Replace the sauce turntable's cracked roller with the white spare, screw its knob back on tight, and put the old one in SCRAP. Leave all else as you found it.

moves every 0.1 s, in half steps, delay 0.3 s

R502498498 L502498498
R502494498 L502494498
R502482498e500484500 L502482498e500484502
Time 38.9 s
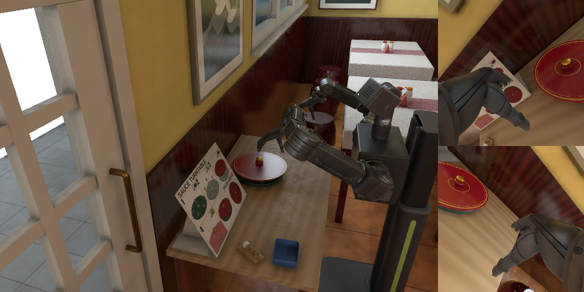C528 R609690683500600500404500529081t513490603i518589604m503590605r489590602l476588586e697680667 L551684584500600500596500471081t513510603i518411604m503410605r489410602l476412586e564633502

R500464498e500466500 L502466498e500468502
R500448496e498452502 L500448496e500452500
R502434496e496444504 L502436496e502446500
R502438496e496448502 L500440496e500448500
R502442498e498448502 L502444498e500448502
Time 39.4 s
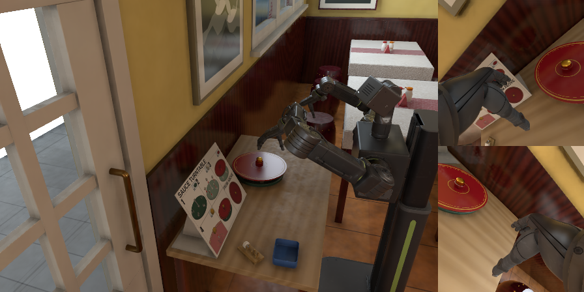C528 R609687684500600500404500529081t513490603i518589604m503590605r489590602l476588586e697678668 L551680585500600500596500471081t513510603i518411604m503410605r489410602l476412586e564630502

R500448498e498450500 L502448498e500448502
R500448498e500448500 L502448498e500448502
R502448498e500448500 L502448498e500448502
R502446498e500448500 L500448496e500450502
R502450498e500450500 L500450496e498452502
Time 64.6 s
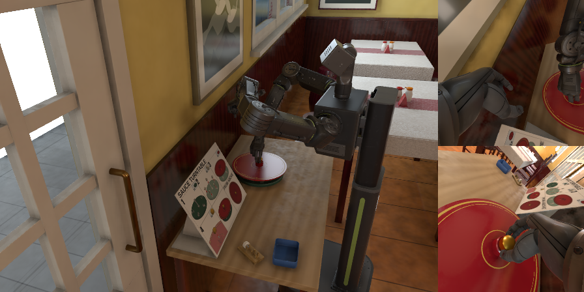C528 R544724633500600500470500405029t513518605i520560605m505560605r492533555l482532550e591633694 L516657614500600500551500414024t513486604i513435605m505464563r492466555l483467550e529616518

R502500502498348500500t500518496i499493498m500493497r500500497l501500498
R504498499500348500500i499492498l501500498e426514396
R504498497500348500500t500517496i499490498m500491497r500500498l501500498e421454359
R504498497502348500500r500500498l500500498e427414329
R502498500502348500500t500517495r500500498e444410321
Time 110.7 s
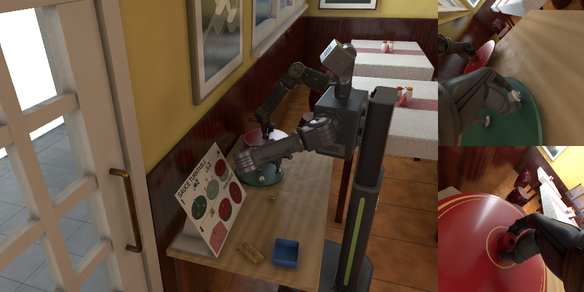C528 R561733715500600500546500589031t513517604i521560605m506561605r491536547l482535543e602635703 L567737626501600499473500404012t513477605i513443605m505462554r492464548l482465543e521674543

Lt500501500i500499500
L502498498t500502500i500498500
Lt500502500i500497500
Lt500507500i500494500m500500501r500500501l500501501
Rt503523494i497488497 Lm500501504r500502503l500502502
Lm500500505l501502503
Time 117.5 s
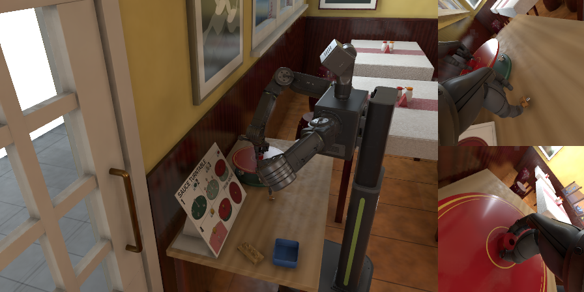C528 R544720634500600500546500589031t513517605i520560605m505561605r491536547l482535543e571626651 L552731576500600500472500404024t512486605i513435605m505463562r492466556l482467550e544653489

R502534502
R504526501
R502520500t501518496i499492499m500492498
Rt500506499i500497499m500497499
Rt500499500i500501500m500501500
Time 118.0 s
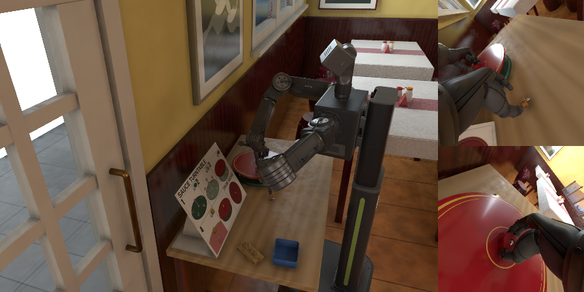C528 R544728634500600500546500589031t513517605i520560605m505561605r491536547l482535543e570633652 L552731576500600500472500404024t512486605i513435605m505463562r492466556l482467550e544653489

Rt500499500i500501500m500501500
Rt500498500i499502500m500502500
Rt500498500i500502500m500502500
Rt500494500i500506500m500506500r500499501l500500501
Rt500491500i500510500m500510500r501498503l500499503
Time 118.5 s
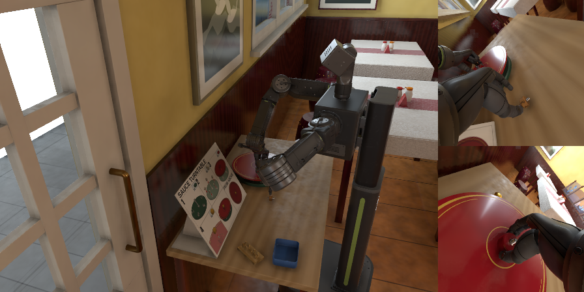C528 R544730633500600500546500589035t513515605i520562605m505562605r491536547l482535543e569635652 L552731576500600500472500404024t512486605i513435605m505463562r492466556l482467550e544653489

Ri500508500m500508500r500499505
R502500502t500496500l501499504
Rr500500502l501499503
Rr500500502l501499503
hold
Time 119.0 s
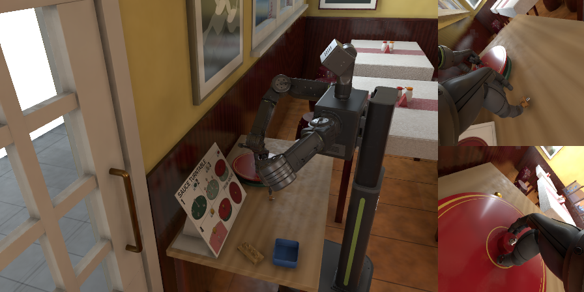C528 R544730633500600500546500589053t513506605i520572605m505572605r492534551l481534546e569635652 L552731576500600500472500404024t512486605i513435605m505463562r492466556l482467550e544653489

Rr500500502
Rr500500502l500500501
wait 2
R504484501
R503466504t500502500i500498500m500498500
R503442516t500503500e512450510
R502428538t500510499i500494500m500495499r500500499l500500499e521432522
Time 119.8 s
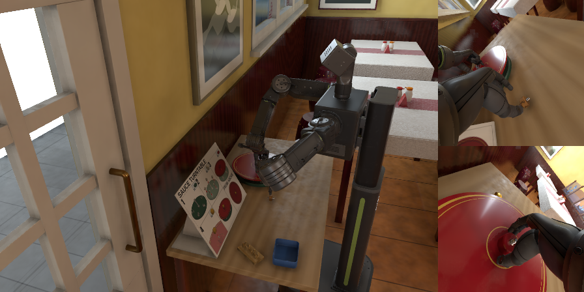C528 R544730634500600500546500589054t513506605i520572605m505573605r492534555l482533550e569635652 L552731576500600500472500404024t512486605i513435605m505463562r492466556l482467550e544653489

R499432578500498500500t500501500i500499500m500499500r500500501l500500501e527442552 L502500502500500502500
R498452615i500501500e534458581
R499488639500496500500l500500501e534492597
R499520647m500501500 L502498502
R499550641
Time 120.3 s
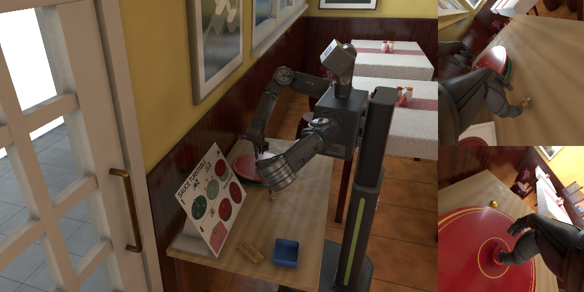C528 R543719639500600500545500589044t513512604i520568605m505569605r492534554l482533549e572625656 L552731576500600500472500404024t512486605i513435605m505463562r492466556l482467550e544653489

R500568633502498500500e520554569
R501574616
R501572598502496502500
R500556571e511552535
R502540549e512544530
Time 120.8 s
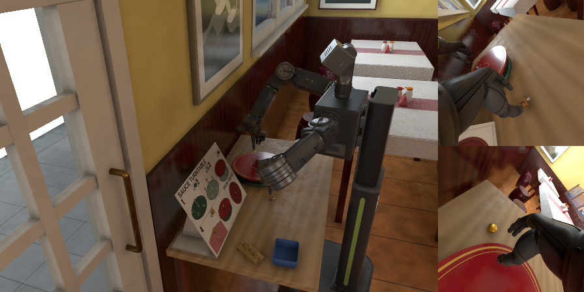C528 R542723668500600499544501590049t513508605i520570605m505571605r492534556l482533551e578627674 L552731576500600500472500404024t512486605i513435605m505463562r492466556l482467550e544653489

R501522526e511534524
Re507518513
hold
hold
hold
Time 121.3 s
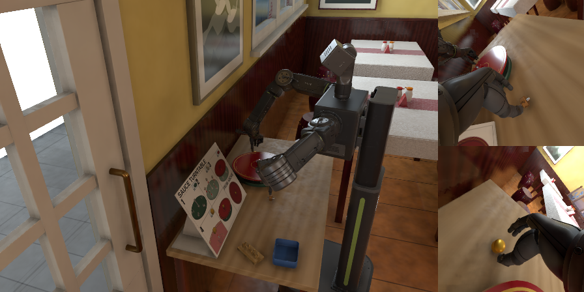C528 R542734683500600500542500591050t513508605i520571605m505571605r492534556l482533551e581638683 L552731576500600500472500404024t512486605i513435605m505463562r492466556l482467550e544653489

R502510500m500499500
R502522500t500505500i500497500m500497500r500500499l501500499
R504534499t500502500i500498500m500498500r500499500
R504540501
R502536502t500507499i500496500m500496499r500500499
R502530502t500504500i500495500m500495500r500501500
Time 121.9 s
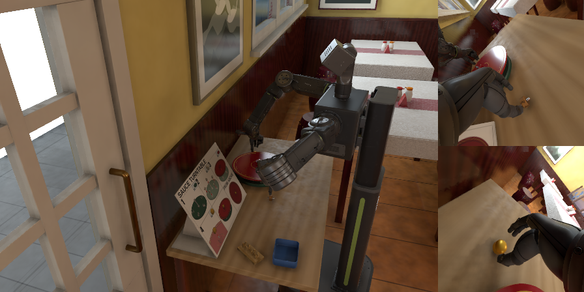C528 R542736684500600500542500591048t513509605i520570605m505570605r492534556l482533550e581640683 L552731576500600500472500404024t512486605i513435605m505463562r492466556l482467550e544652489

Rt500504500i500495500
R504508499t500504500i500495500m500496501r500500501
Ri500495500m500495500
Rt500504500i500495500m500495500
Rt500504500i500495500m500495500
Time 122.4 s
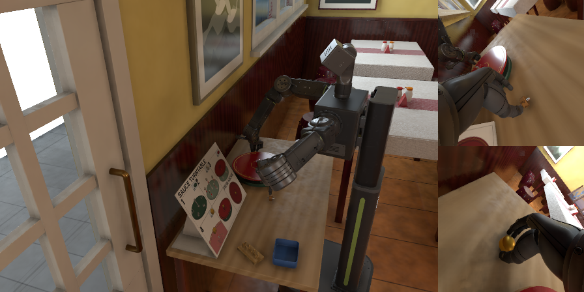C528 R542744684500600500542500591037t513515605i520564605m505564605r492534555l482533550e580646682 L552731576500600500472500404024t512486605i513435605m505463562r492466556l482467550e544652489

Rt500504500i500499500m500495500
Rt500501500i500499500m500499500
Rt500507498i500496499m500497498r500500499
R502492502t501513496i499493498m500495497r500500497l500500498
R502480502t501512497m500495498
R502458500m500495499
